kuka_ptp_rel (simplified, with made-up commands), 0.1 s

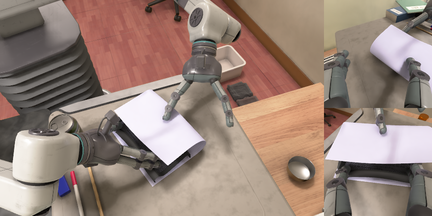R joints 57 12 -52 70 -99 72 -159, 564 125 49, -14 70 -70, 97 24 5, 126, tips 0 -74 146, 12 74 147, -12 74 147. L joints 8 46 0 105 -100 48 -138, 604 274 82, 64 -55 -53, -69 -72 -9, 126, tips 0 75 145, 12 -74 147, -12 -74 147. Torso joints 185. Camera 875 51 571, -55 27 -79, 51 86 -7

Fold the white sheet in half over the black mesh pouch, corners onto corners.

L: PTP_REL {A1 0.05, A2 0.00, A3 -0.04, A4 0.00, A5 -0.03, A6 0.01, A7 0.03}
